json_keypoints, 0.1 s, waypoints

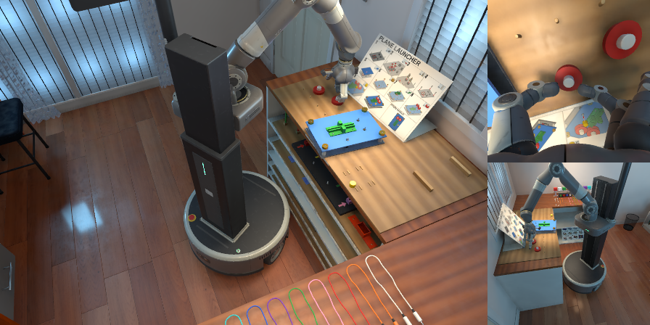R 519 -262 849, 0 0 -100, 77 64 0, 31, tips 0 -28 158, 30 125 157, 0 26 160, -30 123 159. Base. Camera -793 -794 1955, 49 44 -76, 62 -78 -5
{"arm": {"points": [518.9, -262.7, 969.2, 499.4, -278.7, 849.1, 538.6, -246.2, 849.2], "thumb": [0.0, -28.3, 158.1], "index": [30.3, 124.8, 156.7], "middle": [0.0, 25.8, 159.8], "ring": [-30.3, 122.8, 158.8]}, "base": [0.0, 0.0, 0.000]}

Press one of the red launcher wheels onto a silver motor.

{"arm": {"points": [518.1, -261.1, 956.4, 497.9, -278.0, 836.3, 539.9, -243.5, 836.6], "thumb": [0.0, -30.3, 158.1], "index": [30.3, 124.9, 156.6], "middle": [0.0, 27.8, 159.8], "ring": [-30.3, 125.2, 156.4]}, "base": [-0.4, 0.0, -0.001]}
